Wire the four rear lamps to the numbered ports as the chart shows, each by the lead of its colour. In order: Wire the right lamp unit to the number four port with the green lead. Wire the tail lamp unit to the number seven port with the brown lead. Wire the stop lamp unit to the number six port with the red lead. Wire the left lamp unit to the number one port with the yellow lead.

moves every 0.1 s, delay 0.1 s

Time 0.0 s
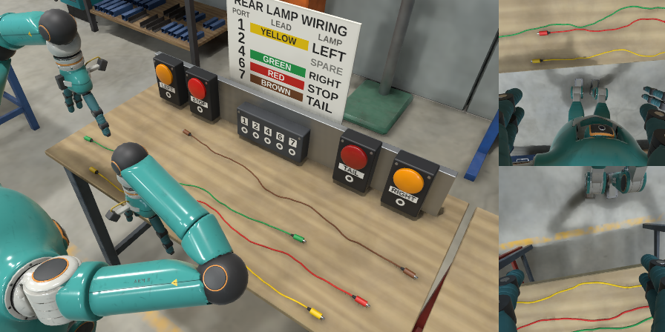C544 R441698399501600500428501569126t500425646i512574647m488574647e488662346 L400652452501600501572500431126t500575645i512426647m488426647e340621487

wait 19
B501499500
B503495502
B506490504
B510485505
B513480506
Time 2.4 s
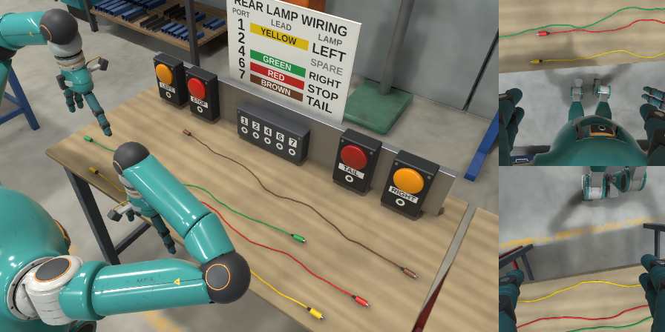C544 R443698399501600499427501568126t500425646i512574647m488574647e490662347 L402652452501600501573500431126t500575645i512426647m488426647e342621487

B516476508
B518472510
B520469511
B522467511
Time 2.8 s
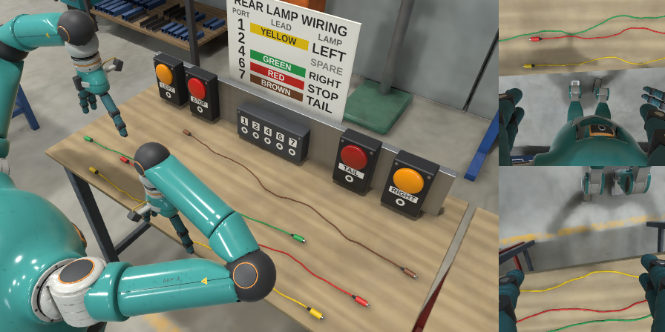C544 R456698399501600499425501566126t500425646i512574647m488574647e507662348 L414652451501600501574500433126t500575645i512426647m488426647e354621484

B523465512
B524463512
B524463513
B524463513
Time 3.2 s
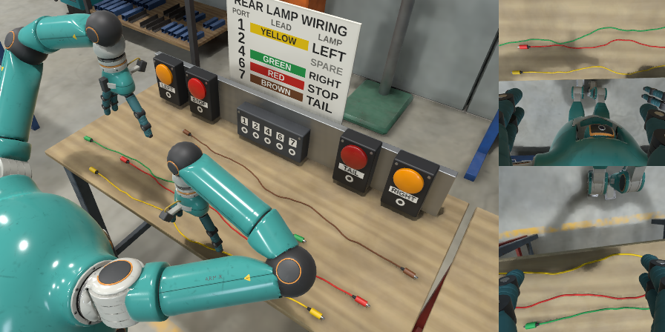C544 R473698400501600500423501564126t500425646i512574647m488574647e526662351 L429652450501600501577500436126t500575645i512426647m488426647e368621480

B524464512
B523466512
B521468511
B519470510
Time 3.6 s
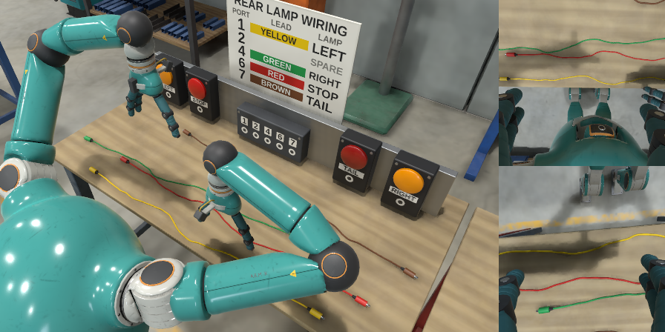C544 R490698401501600500421501561126t500425646i512574647m488574647e545662354 L445652450501600501579500439126t500575645i512426647m488426647e382621478

B517473509
B515478508
B512482506
B509487505
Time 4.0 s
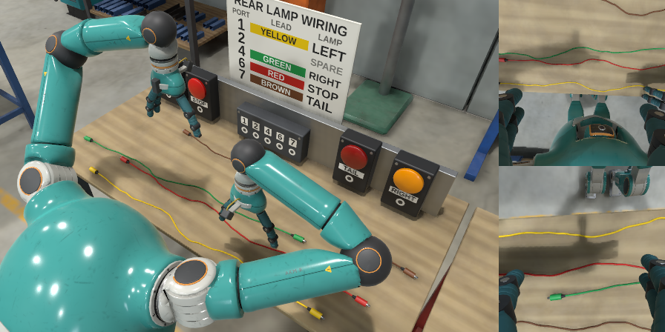C544 R501698402501600500419501559126t500425646i512574647m488574647e555662356 L455652449501600501581500441126t500575645i512426647m488426647e390621477

B505491503
hold
hold
hold
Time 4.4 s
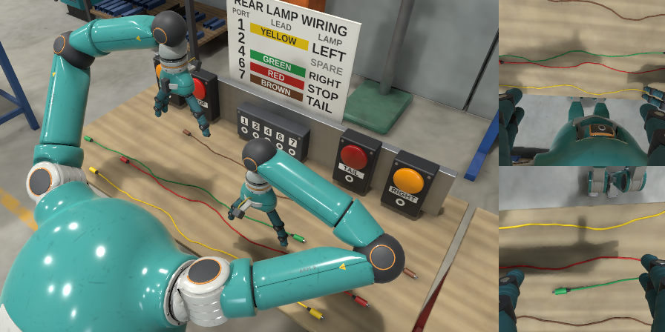C544 R506698402501600500419501558126t500425646i512574647m488574647e560662357 L459652449501600501581500442126t500575645i512426647m488426647e394621476

hold
hold
hold
hold
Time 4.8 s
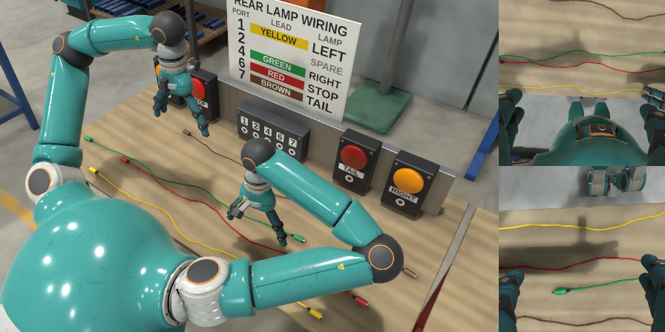C544 R506698403501600500419501558126t500425646i512574647m488574647e559662357 L458652450501600501581500442126t500575645i512426647m488426647e394621476

hold
R500500501500501500500t500507500i500493500m500493500 L498502504496499498500t500492500i500508500m500508500
R501499503500502500500t500512500i500488500m500488500 L497505509492497497500t500488500i500512500m500512500
R501499505500503500500t500511500i500489500m500489500 L494508516487495495500t500489500i500511500m500511500
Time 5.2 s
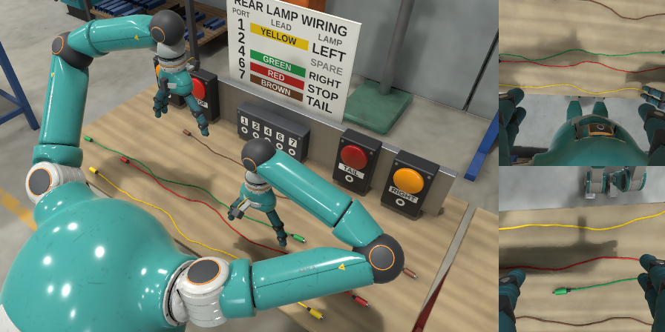C544 R506698403501600500419501559124t500429646i512570647m488570647e560662357 L458653450502600497582496443123t500571646i512431647m488431647e393622477

R501499506499503501500t500509499i500490499m500490499 L492509520483494492500t500491500i500511500m500511500
R502498506499504501500t500507500i500489500m500489500 L489511524480492490500t500493500i500511500m500511500
R502498507500505500500t500506500i500489500m500489500 L488512526479489490500t500494500i500511500m500511500
R502499508500505500500t500506500i500488500m500488500 L486512527479488490500t500494500i500511500m500511500
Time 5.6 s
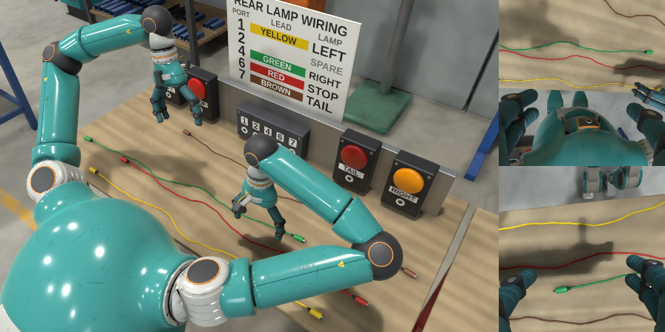C544 R506697405500600499423501563097t500441646i512555647m488555647e559662358 L454657459516595472585473455097t500559646i512445647m488445647e381631484

R502499508499506500500t500507500i500489498m500489498 L485512527480487489500t500494500i500511498m500511498
R503498509499507500500t500507499i500489493m500489493 L484512527481486489500t500493500i500511494m500511494
R503498510499508500500t500508499i500488487m500488487e499494503 L482513527482485490500t500492499i500512488m500512488
R503499510499508500500t500508498i500488486m500488486e499492501 L481514526482484490500t500491498i500512486m500512486
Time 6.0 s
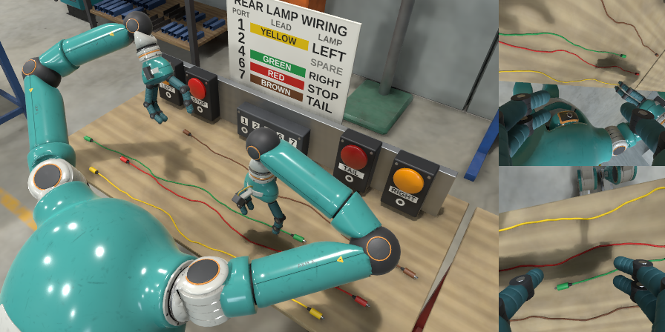C544 R508696410499600497430501572071t500450645i512538640m488538640e559661361 L447663472541577450584448488072t500550646i512461641m488461641e356647487

R504499509499508500500t500509495i500489490m500489490e498494503 L481514526483483490500t500491494i500511489m500511489
R503500509499509500500t500509491i500489495m500489495e499496503 L482515525483482491500t500491491i500510494m500510494
R503500508499509500500t500511488i500490499m500490499e499499505 L482514524484481492500t500490488i500510498m500510498
R503500507499509499500t500511489i500495500m500495500e499500506 L482515524484481493500t500488489i500505500m500505500
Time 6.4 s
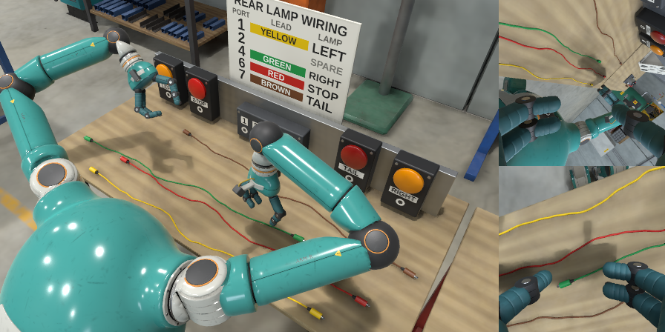C544 R509696413499600496440503580046t500462637i512525631m488525631e558659363 L440668482564556447574438525047t500538637i512474631m488474631e339654479

R503500506499509499500t500510493i500496500m500496500 L483515523485481493500t500490492i500505500m500505500
R502501505499509499500t500507497 L484514522485480493500t500493496
R502501504499508499500t500506499 L485513521485479493500t500495499
R502501503499508498500t500505500 L487514521485479494500t500495500
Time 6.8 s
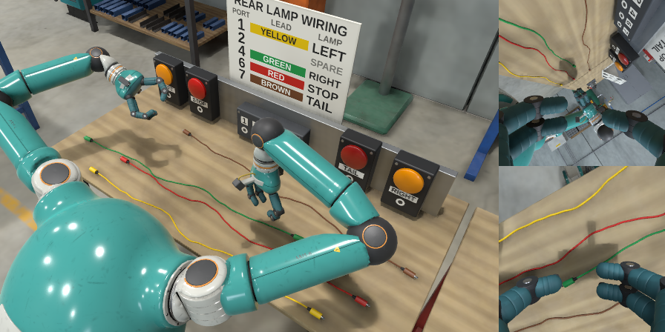C544 R510696415500600495450504586033t500472630i512522631m488522631e558659365 L434673491581539456558440555032t500528629i512478631m488478631e330656472

R502501502499509498500t500504500 L488514521486479494500
R502502501500509498500t500505499i500497499m500497499 L489513522486479495500t500494499i500502499m500502499
R502501500500509498500t500501500i500499500m500499500 L490512522486479495500t500499500i500501500m500501500e487504484
R502501500500509498500t500503499i500497499m500497499 L492512521486478496500t500497499i500503499m500503499e488505485
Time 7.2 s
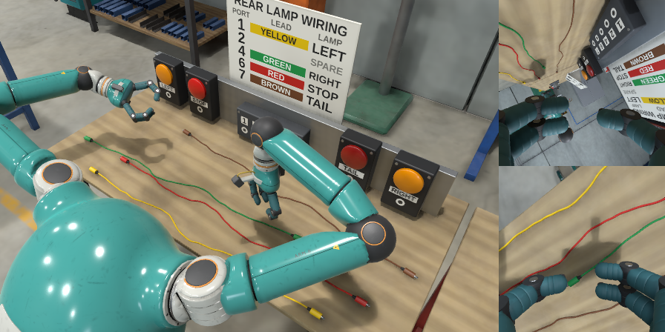C544 R511697416502600494462506592026t500478629i512520630m488520630e557659366 L430679501594524477532451581026t500522629i512480630m488480630e322657463

R502501500500509498500t500500501i500501500m500501500 L493511521486478496500t500500501i500499501m500499501
R502501499500508498500 L493511520485479497500
R502500499501508498500t500499500 L493511520485479497500
R502500499501509498500 L494510519485478498500i500499500m500499500
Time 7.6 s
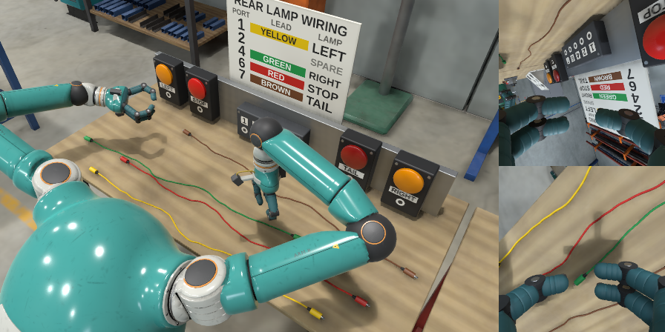C544 R512697416504600494474507596025t500478630i512520630m488520630e557658366 L427683511599516504501470595025t500522630i512480631m488480631e318658457

R503500499501509498500 L495510519485478498500
R504500499501509498500 L495509518485478498500
R504500500501509498500 L495508517485479499500
R504499500501508499500 L494507516485479499500
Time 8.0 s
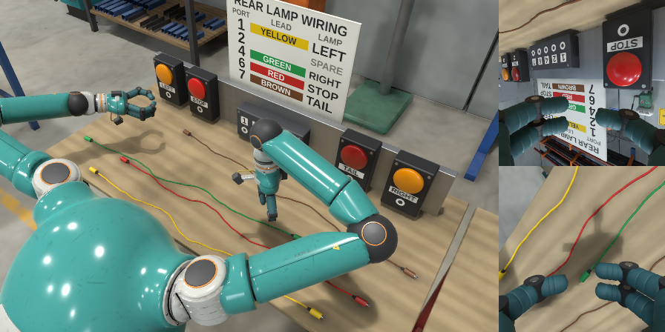C544 R513697416506600495488506599026t500478629i512521630m488521630e557657364 L424687520593517532469493595026t500522630i512479631m488479631e316659454

R505499501502508499500 L493506515486478499500
R506500501502509498500 L492505513486478499500
R506501501501509498500 L490504512485478499500
R507501502501509498500 L487503511485478498500
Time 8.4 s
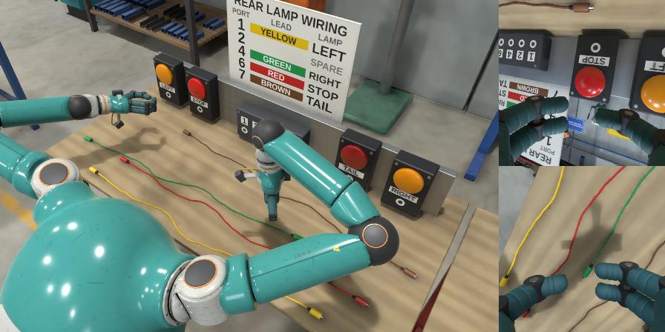C544 R516697416508600496502504600026t500478629i512521630m488521630e558657363 L420690527577527558438516576026t500522630i512479631m488479631e315660452

R508501503502509498500 L485502510487478498500
R508502503502508498500 L483501509488477499500
R509504502501508498500 L481501508487476499500
R510505502500509498500 L478502507487476498500
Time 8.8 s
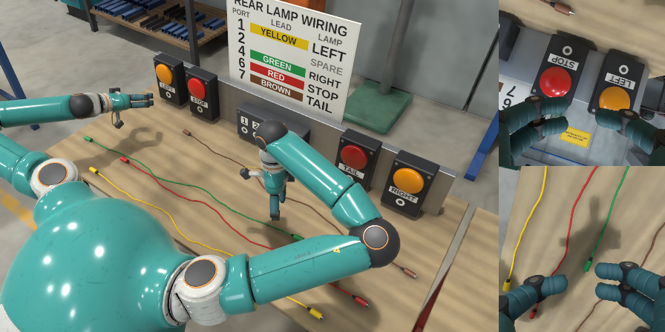C544 R519698417511599497515501599026t500478629i512521630m488521630e558657362 L412691531556538574417531547026t500522630i512479631m488479631e315661453

R510506502500509498500 L475502507488477498500
R510507502500508497500 L473503506489477499500
R511508503500508497500 L471504505488476500500
R512509502500509497500 L469506504488476500500
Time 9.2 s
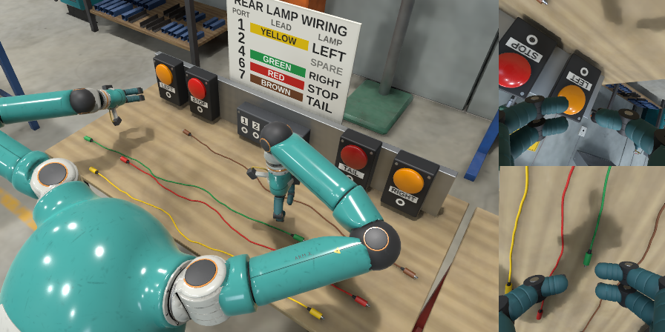C544 R524701418514599495528501596026t500478629i512521630m488521630e558658361 L400693534530551581408538510026t500522630i512479631m488479631e316660454

R512511501500509497500 L468508503487477499500
R512512500499508496500 L468510502486477500500e504501508
R512512500498507496500e500500500 L468512501486478500500
R511512500498507497500e500502501 L468514499485479500500
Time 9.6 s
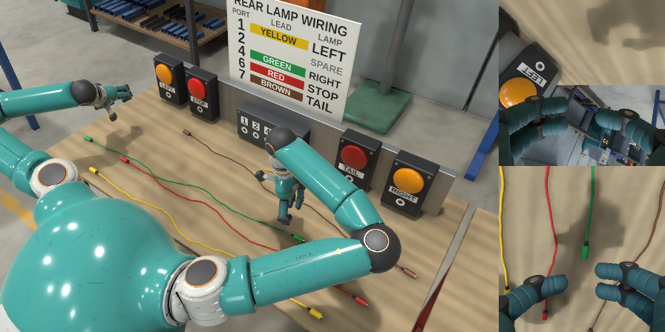C544 R528705418518598492539500592026t500478629i512521630m488521630e559660361 L388697535507565576411538476026t500522630i512479631m488479631e317659456

R510511499499506497500e501502498 L468516497484479501500
R509512498499505497500e501504499 L470518495482480501500
R508510499499505497500 L472518493481481500500
R507509499499504497500 L473519491481482500500
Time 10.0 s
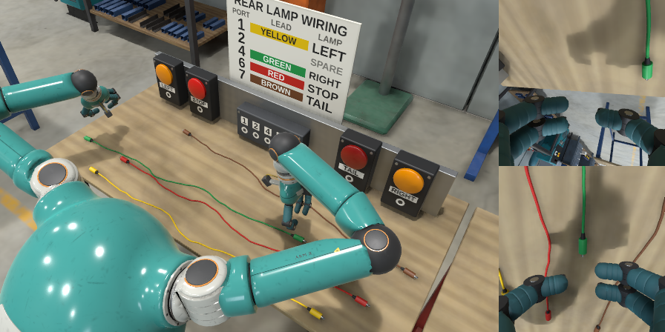C544 R533710418521597489547500588026t500478629i512521630m488521630e559660360 L374705533487582556423527442026t500522630i512479631m488479631e319659459

R506508499499503498500 L475518490481482500500
R505507498499503498500 L478516489482484500500
R504505499 L483513490484487499500
R503504499499502499500 L488509491488490499500
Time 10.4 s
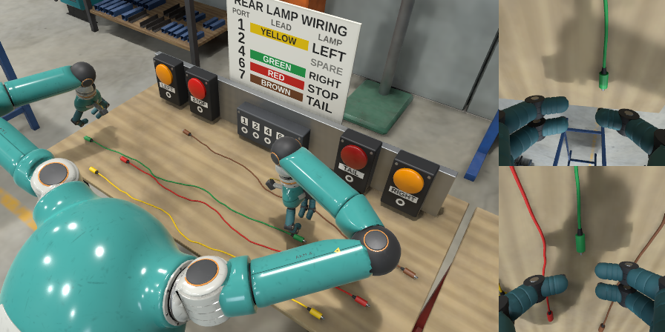C544 R535713417524596486551500586026t500478629i512521630m488521630e559662361 L363712528477593527440508420026t500522630i512479631m488479631e321658462

R502503499 L492506494492493500500
L496503497496496500500
hold
R500500500
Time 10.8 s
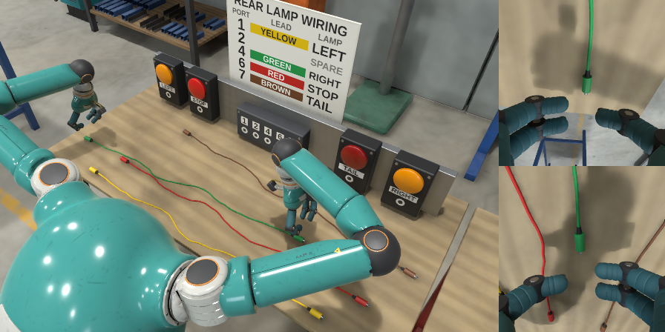C544 R536714417524596485552500585026t500478629i512521630m488521630e559662361 L360715525476596515448500415026t500522630i512479631m488479631e322658463

hold
R500501500 L500501500
R499507501 L499507499
R497514502 L498515499
R494522503 L498523498
R493527503500499500500 L498528498
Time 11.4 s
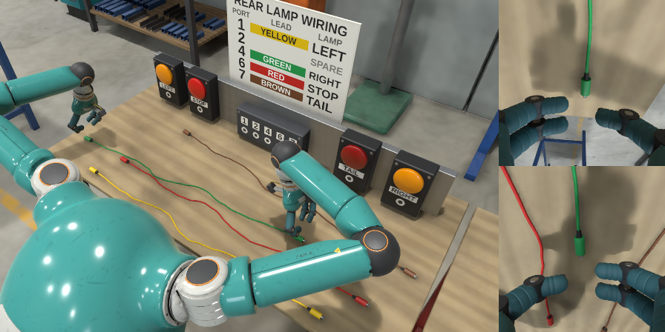C544 R535719417524596485552500585026t500478629i512521630m488521630e559665362 L360719525476596515448500415026t500522630i512479631m488479631e322658463

R494527503 L498528498
R496523502 L499524498
R498517501 L499517499
R499512500t500505500i500496500m500496500 L499512500t500495500i500504500m500504500
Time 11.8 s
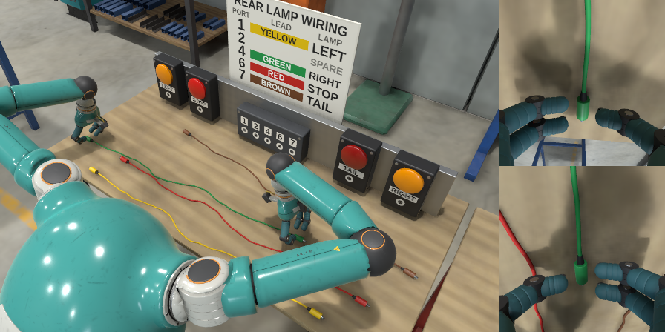C544 R533729419524596485552500586026t500478629i512521630m488521630e560670365 L359730524476596515448500415026t500522630i512479631m488479631e322658464

R500507500t500506500 L500507500i500505500m500505500
Ri500495500m500495500 L500503500499499500500t500495500m500505500
Rt500503500i500496500m500495500 Lt500497500i500504501m500505500
Rt500502500i500496500m500495500 Lt500497500i500504501m500505500
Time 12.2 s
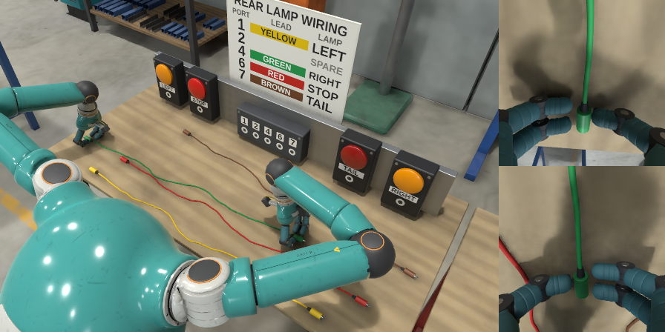C544 R533732419524596485552500586017t500483629i512517630m488517630e560671365 L359732524476596515448500414016t500517630i512484629m488484631e323658464

Rt500502500i500496501m500495500 L499502499m500505500
Rt500503500i500496501m500495500 Lt500497500i500503502m500505500
Rt500504500i500496501m500495500 Lt500501500i500503502m500501500
Rt500499500i500496501m500501500 Li500503502m500499500
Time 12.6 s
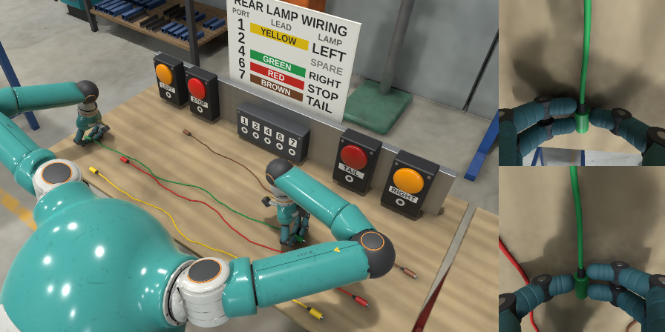C544 R533732419524596485552500586010t500485630i512512630m488512631e560671365 L359732524476596515448500414010t500515630i512488629m488488631e323658464

R500500500i500498501 L499501499i500504501
R500499500t500506496i500496498m500494497 Li500504501
Rt500514491i500491494m500488494 Lt500499500i500499501m500501500
Rt500516490i500490493m500487493 L500500499t500492496i500503498m500506497
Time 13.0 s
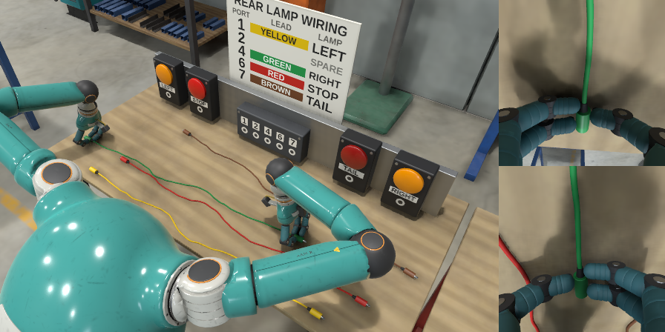C544 R533731419524596485552500586008t500485629i512510631m488511630e560671365 L359732524476596515448500414011t500517630i512491630m488487631e323658464

Rt500512493i500492494m500489494 Lt500485491i500508495m500511494
R499499501t500513492i500491494m500488494 L500500500t500482488i500513492m500514491
R499497501i500490494 L500498500t500485491i500511494m500512493
R499495501 L501495500t500487492i500509496m500511494
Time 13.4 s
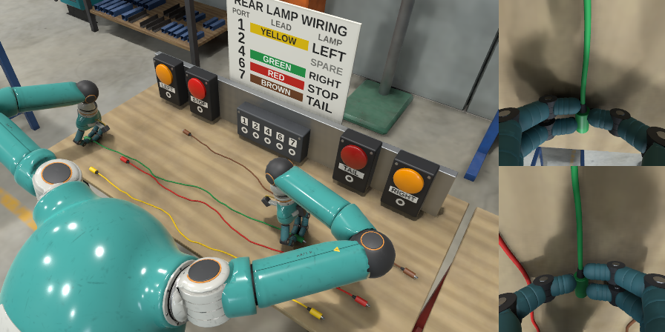C544 R533731419524596485552500586008t500486629i512510630m488512631e560671365 L359732524476596514448500414007t500514629i512492629m488488630e323658464

R498492501 L502491499
R498489501 L502488498m500512494
R497487501 L503486498e498502498
R497486502 L503486499e498504499
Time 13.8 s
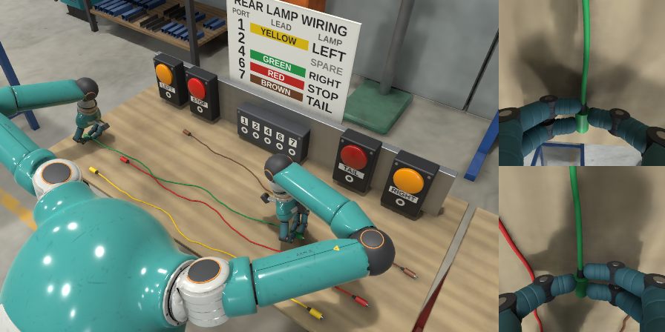C544 R532727419524596485552500586008t500486629i512510630m488512631e559669366 L360728523476596514448500414007t500514630i512491630m488488631e322658464

R497487502 L503487499
R498489502 L502490499
R499494501 L501494499
hold
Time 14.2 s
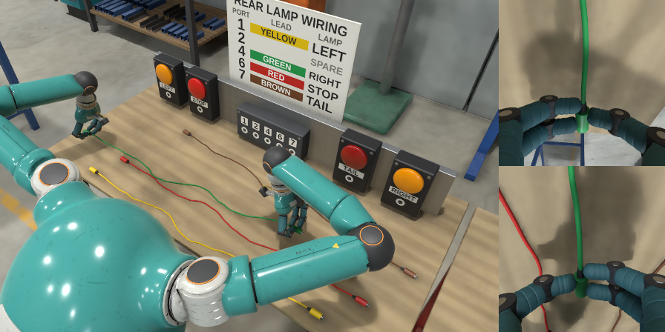C544 R531722420524596485552500586007t500486629i512510630m488512631e559667367 L361723523476596514448500414007t500514630i512491630m488488631e322659463

hold
hold
R503497500500498500500 L507495498500503500500
R507494500500495499500 L515488496500505500500
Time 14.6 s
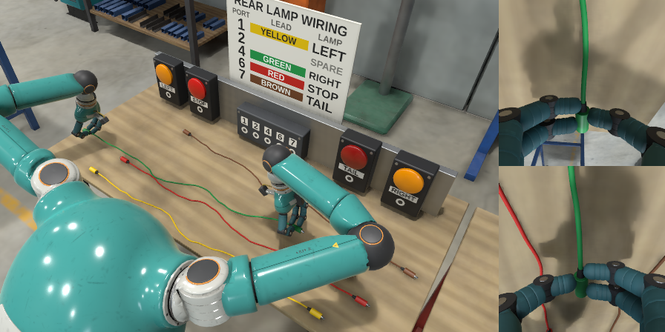C544 R531721420524596485550500586007t500486629i512510630m488512631e559667366 L362722523476596515447500415007t500514630i512491630m488488631e322658464

R511491499500492499500 L525482493500508500500
R514489499500490500500 L534480491500512499500
R519487499500487500500 L543484489500515499500
R522486499500485499500e501491482 L549489487500517499500
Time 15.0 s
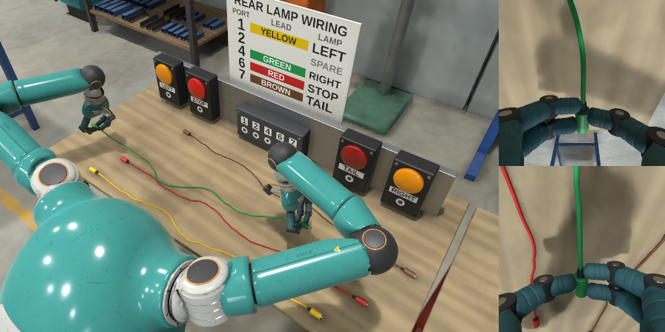C544 R536718420526596488540500592007t500486629i512510630m488512631e559665363 L374715520479596518436500423007t500514630i512491630m488488631e324658466

R524488499501483499500e500490480 L552495486500518499500
R525490499501482499500e501494477 L553499485500519499500
R525493499500482499500 L552500485500519499500
R526496499500482499500 L553500486500519499500
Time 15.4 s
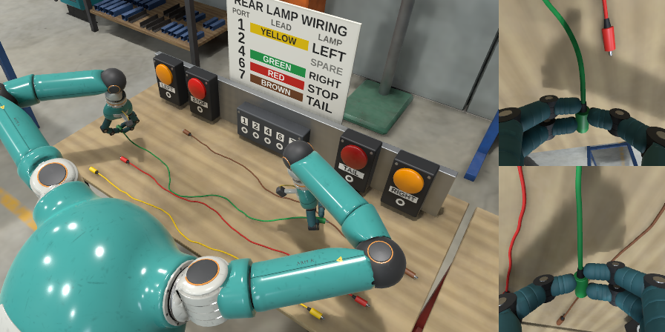C544 R548712419530595497512499599007t500486629i512510630m488512631e560662352 L399713513486596524416501446007t500514630i512491630m488488631e336656477

R526498499500482499500 L552501486500518499500
R526499498500482499500 L552501486500518499500
R525500498500482499500 L552500486499519499500e538493519
R526500499500482499500 L553500486499519499500e539492517
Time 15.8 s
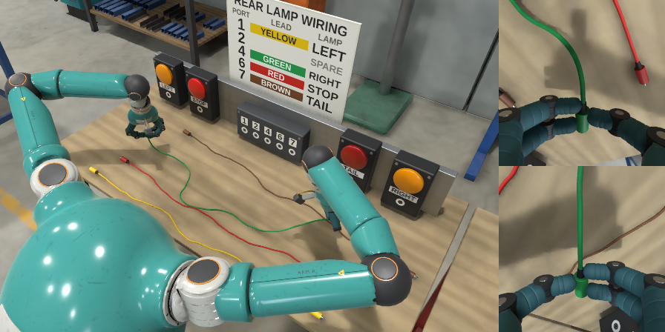C544 R559712419530595505485500599007t500486629i512509630m488512631e560662344 L422713507494596527404502472007t500514630i512491630m488488631e351654487

R526500499500482499500 L552500485500518499500
R525500499501482499500 L552501486500518499500
R525500499501482499500 L552501486500519498500
R526499498500482499500 L552500486500519498500
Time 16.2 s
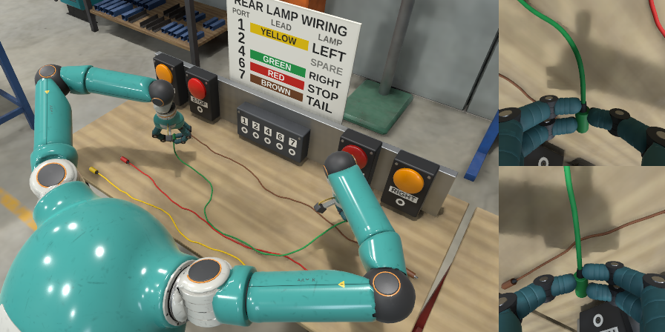C544 R569712419529595512462499593007t500486629i512508630m488512631e559662338 L442713501501596528400503496007t500514630i512491630m488488631e365652492

R526500498500482499500 L552500486500518499500e544499506
R526500499500482499500 L553500486500518499500e544498503
R526500499500482499500 L553500486500519499500e543500501
R526501499500482499500 L552500486500519499500e542502499
